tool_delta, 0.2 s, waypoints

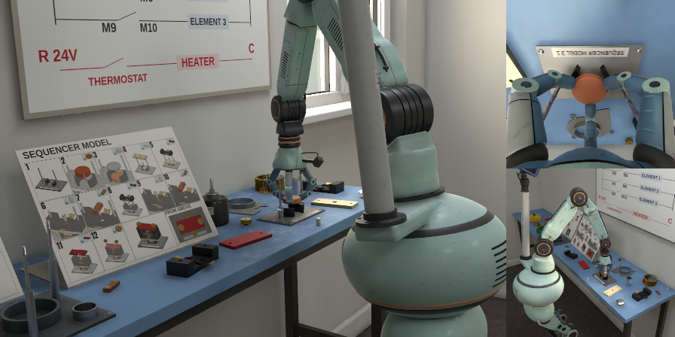R 86 403 1599, 0 100 0, -93 0 -37, 43, tips 0 -32 133, 25 14 132, -25 14 132. Base. Camera 445, -1 19 98, 100 4 0

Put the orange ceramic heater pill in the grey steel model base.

R501502505500500500485t500505498i494497498m506497498 B500500500
